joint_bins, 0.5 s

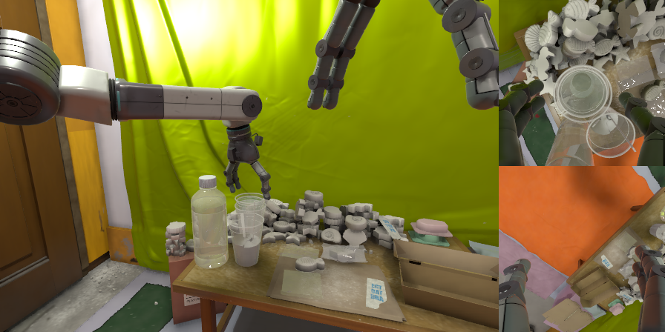R joints 96 -2 -68 81 64 -107 -16, 670 101 380, 0 0 -100, 0 100 0, 126, tips 0 -75 146, 12 74 147, -12 74 147. L joints 61 36 -24 63 37 -76 113, 767 537 152, 21 8 -97, 35 -94 0, 94, tips 0 56 146, 12 -55 146, -12 -55 146. Torso joints 28. Camera 449 -57 369, 46 86 -22, 88 -47 -2

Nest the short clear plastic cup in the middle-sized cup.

128 128 128 128 128 128 128 255 128 128 128 128 128 128 128 128 128 131 142 135 161 136 97 136 192 128 128 128 128 128 128 128 128 128 128
